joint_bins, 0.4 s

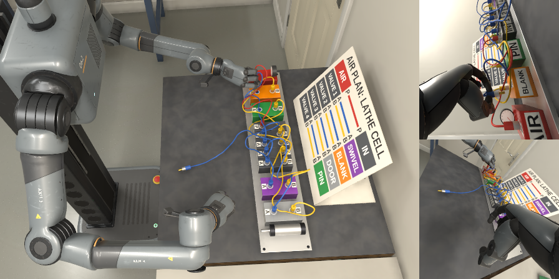R joints -10 49 11 98 -97 75 117, 439 -345 121, 0 0 -100, 57 82 1, 39, tips 17 8 115, 27 84 117, 6 44 75, -13 40 66. L joints -2 27 -16 94 -135 2 99, 608 172 103, 87 29 -39, -42 85 -30, 1, tips 16 -33 108, 25 -55 111, 6 -46 63, -14 -43 56. Torso joints 722. Base. Camera 453 -737 1137, -2 54 -84, 100 -3 -5

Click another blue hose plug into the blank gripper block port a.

128 128 128 128 128 128 128 106 128 128 128 128 128 128 128 128 128 128 128 128 131 128 126 124 129 126 128 0 128 128 128 128 128 128 128 128 128 128 128 128 128 128 128 128
